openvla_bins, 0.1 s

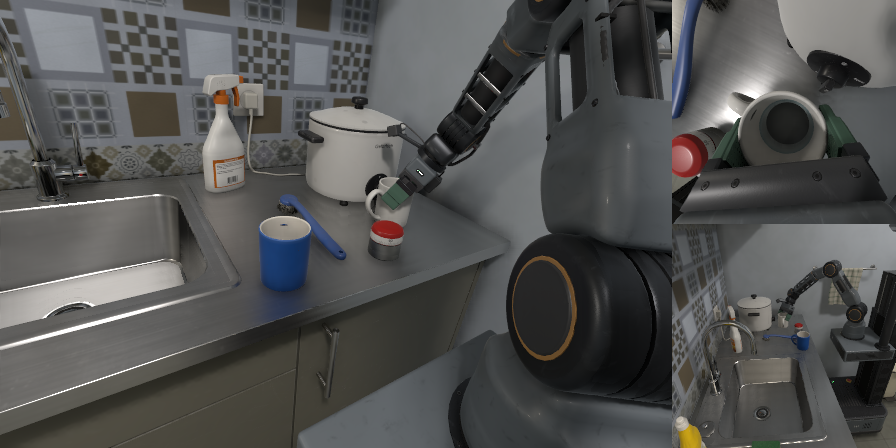R 134 -68 737, -59 61 54, 37 -39 84, 78. Camera 1155, 10 -88 -46

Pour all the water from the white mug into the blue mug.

128 124 126 128 128 128 185
